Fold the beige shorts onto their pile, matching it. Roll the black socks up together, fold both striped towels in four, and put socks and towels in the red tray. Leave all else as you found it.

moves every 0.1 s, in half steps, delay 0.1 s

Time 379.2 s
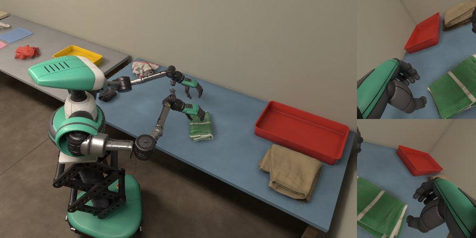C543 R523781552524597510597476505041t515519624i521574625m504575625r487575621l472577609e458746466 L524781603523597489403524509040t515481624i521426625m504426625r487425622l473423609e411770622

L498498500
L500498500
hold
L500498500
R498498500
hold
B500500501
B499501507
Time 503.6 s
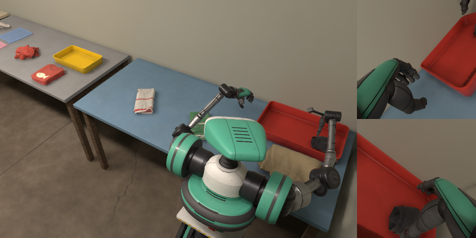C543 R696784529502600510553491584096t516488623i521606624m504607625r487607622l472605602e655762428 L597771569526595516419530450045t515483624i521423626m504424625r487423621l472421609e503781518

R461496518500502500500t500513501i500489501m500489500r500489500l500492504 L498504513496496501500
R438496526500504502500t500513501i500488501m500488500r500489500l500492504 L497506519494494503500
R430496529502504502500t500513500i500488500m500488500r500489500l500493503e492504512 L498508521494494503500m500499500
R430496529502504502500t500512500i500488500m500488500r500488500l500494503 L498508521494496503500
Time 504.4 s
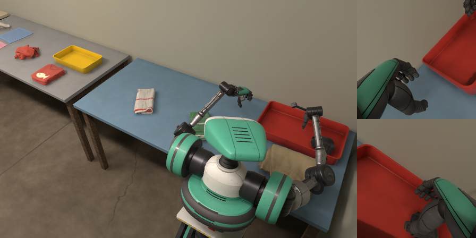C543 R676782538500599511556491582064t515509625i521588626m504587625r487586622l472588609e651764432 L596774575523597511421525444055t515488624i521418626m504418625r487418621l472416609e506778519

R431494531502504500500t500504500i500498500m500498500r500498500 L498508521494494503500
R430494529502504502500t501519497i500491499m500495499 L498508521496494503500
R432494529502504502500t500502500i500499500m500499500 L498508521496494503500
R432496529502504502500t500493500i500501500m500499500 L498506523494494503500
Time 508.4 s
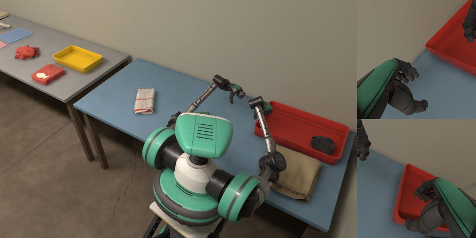C543 R614780554501599514574490566055t515512624i521582625m504582625r488582622l472585609e602761449 L586780589515599498419511443055t515488624i521418626m504418625r487418621l472416609e497770532

B479551468
B478553467
B477555466
B477557465
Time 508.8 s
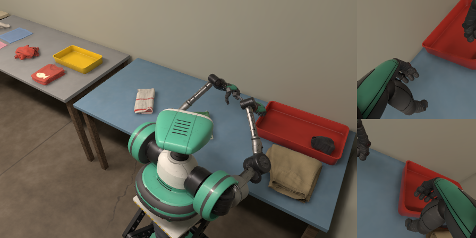C543 R605780551502599514580490559055t515512624i521582625m504582625r488582622l472585609e583761448 L580780588515599496414511450055t515488624i521418626m504418625r487418621l472416609e486770539

B477558464
B476559464
B476559464
B475560463
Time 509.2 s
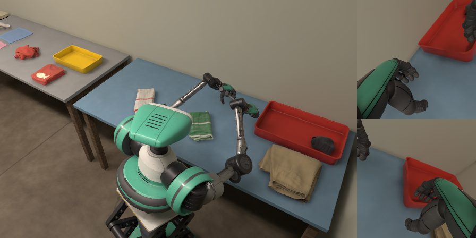C543 R594780549504599514585490551055t515512624i521582625m504582625r488582622l472585609e562761448 L573780589514599495410511459055t515488624i521418626m504418625r487418621l472416609e475770549

B476560462
B475560462
B476560463
B476560464
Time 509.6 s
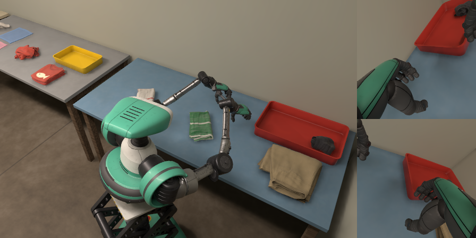C543 R583780548505599513590490542055t515512624i521582625m504582625r488582622l472585609e541761451 L566780589514599494406511468055t515488624i521418626m504418625r487418621l472416609e464770560

B476559464
B476557464
B477556465
B478555466
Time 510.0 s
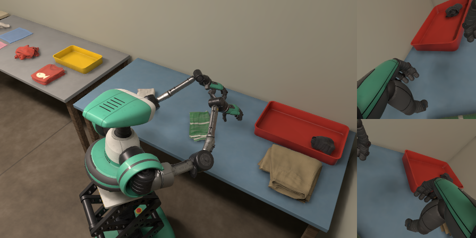C543 R572780548506599513594490532055t515512624i521582625m504582625r488582622l472585609e520761456 L559780591513599492403511478055t515488624i521418626m504418625r487418621l472416609e455770572

B478553467
B479551468
B480548470
B481546472
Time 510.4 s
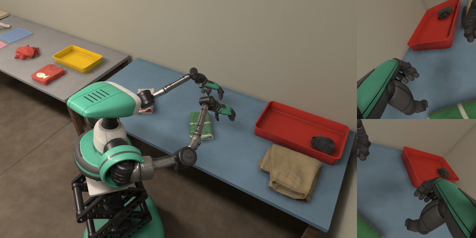C543 R562780549508599512597490524055t515512624i521582625m504582625r488582622l472585609e502761462 L553780593512599491401511487055t515488624i521418626m504418625r487418621l472416609e448770584

B482543473
B483541475
B484538476
B485534479
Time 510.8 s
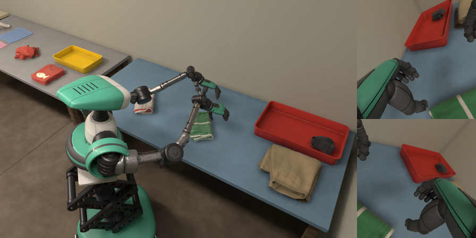C543 R554780551509599511598490516055t515512624i521582625m504582625r488582622l472585609e487761469 L549780595511599490401511495055t515488624i521418626m504418625r487418621l472416609e443770594

B487531481
B488527483
B490524485
B491520487
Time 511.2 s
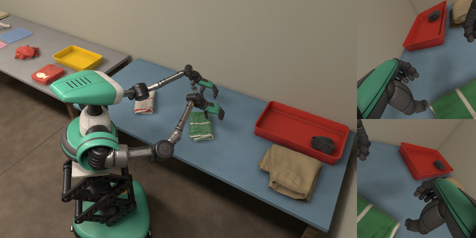C543 R548780552509599511599490511055t515512624i521582625m504582625r488582622l472585609e477761474 L545780597511599489401511500055t515488624i521418626m504418625r487418621l472416609e439770602

B493516490
B494512492
B496509495
B498505497
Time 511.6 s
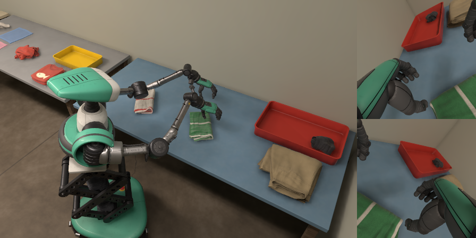C543 R545780553510599511599490508055t515512624i521582625m504582625r488582622l472585609e471761477 L543780598511599489401511503055t515488624i521418626m504418625r487418621l472416609e438770606

hold
hold
hold
hold
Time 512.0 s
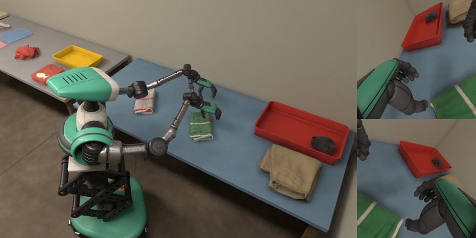C543 R544780553509599511599490507055t515512624i521582625m504582625r488582622l472585609e470761478 L543780598510599489401511504055t515488624i521418626m504418625r487418621l472416609e438770607

hold
R498500500 L498500500
R500514500e498528509 L500514500e504518497
R502536500500500502500e497564519 L502536500500500502500e509544494
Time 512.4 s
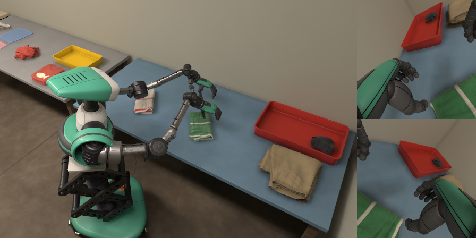C543 R544780553510599511599490507055t515512624i521582625m504582625r488582622l472585609e470761478 L543780598511599489401511504055t515488624i521418626m504418625r487418621l472416609e438770607

R502558502e499592525 L504558499e513568495
R502562502e499598525 L504562501e512578498
R502554502e498592523 L502554500e510574500
R498540500e500582522 L498540498e513568502
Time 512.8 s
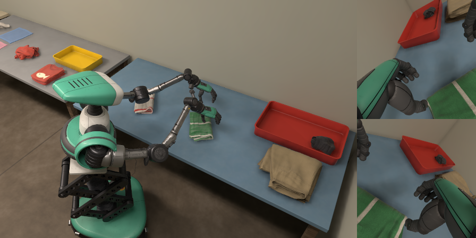C543 R545790553508599511599491507055t515512624i521582625m504582625r488582622l472585609e470777481 L544790598509599489401510504055t515488624i521418626m504418625r487418621l472416609e439782606

R496528499e504574524 L496528499e515562503
R496514499500500498500e505564526 L496512501500500498500e517552503
R498500500e498538523 L498498498e513528502
R498492500 L500488498
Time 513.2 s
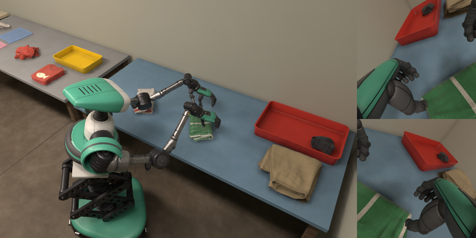C543 R544797553509599511599490507055t515512624i521582625m504582625r488582622l472585609e470793486 L543798598510599489401510504055t515488624i521418626m504418625r487418621l472416609e442795607

L498490498
hold
hold
hold
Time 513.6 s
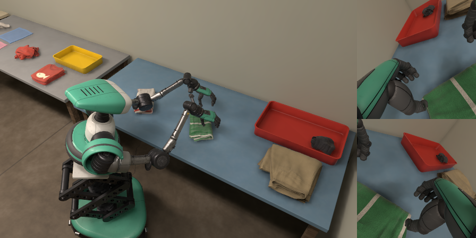C543 R544796553510599511599490507055t515512624i521582625m504582625r488582622l472585609e470794488 L543795598511599489401511504055t515488624i521418626m504418625r487418621l472416609e443795607

Le495492515
Le488480533
Le484470546
Le482466546
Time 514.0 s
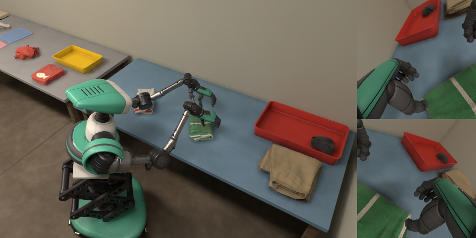C543 R544796553509599511599490507055t515512624i521582625m504582625r488582622l472585609e470794488 L543796598510599489401511504055t515488624i521418626m504418625r487418621l472416609e442793610

L500502500e483464542
Le483460538
L498500500e484460534
Le490474522
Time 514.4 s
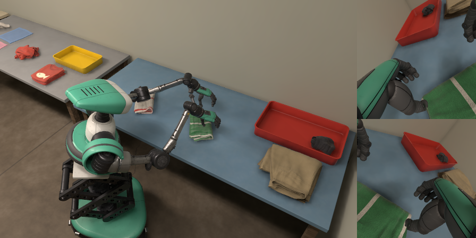C543 R544796553509599511599490507055t515512624i521582625m504582625r488582622l472585609e470794488 L543796598510599490401511504055t515488624i521418626m504418625r487418621l472416609e439786618

hold
L500502500
hold
hold
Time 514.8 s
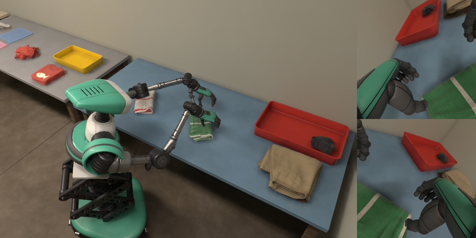C543 R544797553509599511599490507055t515512624i521582625m504582625r488582622l472585609e470794488 L543796598510599489401511504055t515488624i521418626m504418625r487418621l472416609e437783621

hold
Re508492488
Re521478470
Re528466456
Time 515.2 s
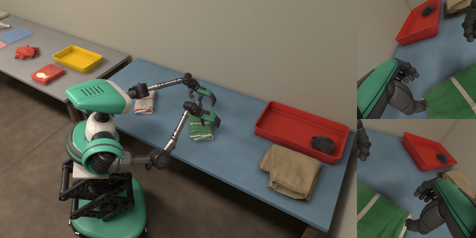C543 R544796553509599511599490507055t515512624i521582625m504582625r488582622l472585609e470794487 L543796598511599489401511504055t515488624i521418626m504418625r487418621l472416609e437783621

Re530458454
Re528454456
Re525450459
Re522446463
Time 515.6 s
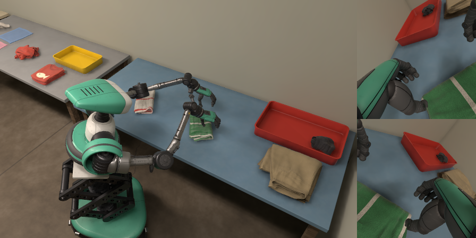C543 R544797553509599510599490507055t515512624i521582625m504582625r488582622l472585609e476786478 L543796598511599489401511504055t515488624i521418626m504418625r487418621l472416609e437783621

Re518442466
R500498498e514454475
Re508476486
hold
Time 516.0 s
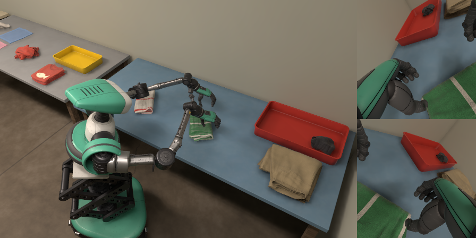C543 R544796553509599511599490507055t515512624i521582625m504582625r488582622l472585609e479775472 L543796598511599489401511504055t515488624i521418626m504418625r487418621l472416609e437783621

hold
hold
hold
R506526501499500504500 L505526495499500506500
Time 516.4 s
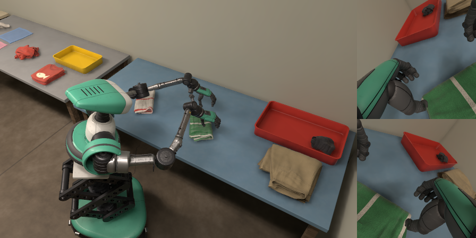C543 R544796553509599511599490507055t515512624i521582625m504582625r488582622l472585609e480775471 L543796598511599489401511504055t515488624i521418626m504418625r487418621l472416609e437783621

R513552502498500511500 L513552491500500512500
R514566501499500516500 L515568491501498518500
R513558502501500516500 L513558493501498516500
R508548500501500514500 L507548497501498514500
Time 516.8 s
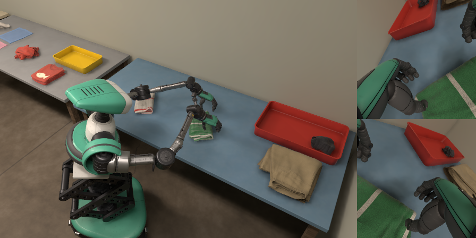C543 R546806553501599510600498507055t515512624i521582625m504582625r488582622l472585609e479777474 L545806597502599489400502503055t515488624i521418626m504418625r487418621l472416609e440784617

R504542499500498510500 L504542499500500512500
R502534500500500508500 L502538500502500510500
R502532500500500508500 L502534500502500510500
R500528500500500508500 L500528500501500508500
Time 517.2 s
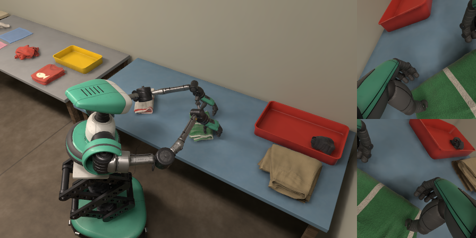C543 R547814553494599510600506507055t515512624i521582625m504582625r488582622l472585609e478780476 L546815597494599490400494503055t515488624i521418626m504418625r487418621l472416609e443784613

R500522500500500508500 L500520500501500506500
R500512500 L500512500501500504500
hold
hold
